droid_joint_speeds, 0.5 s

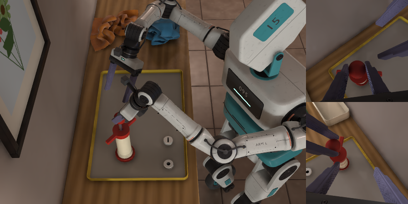R joints 121 64 -98 105 -83 78 22, 527 -288 292, 47 17 -86, 35 -94 1, 89. L joints 86 -14 -49 57 -121 87 0, 561 -193 275, 29 -48 -83, -87 -50 -1, 42. Torso joints 376. Base. Camera 825 652 1410, -28 -57 -77, -88 48 -4

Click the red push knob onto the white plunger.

[0.01, 0.01, 0.00, 0.02, 0.00, 0.00, 0.01, 0.31, 0.09, -0.02, 0.03, -0.06, 0.04, 0.03, -0.01, 0.75, 0.001, 0.000, 0.000, 0.000]
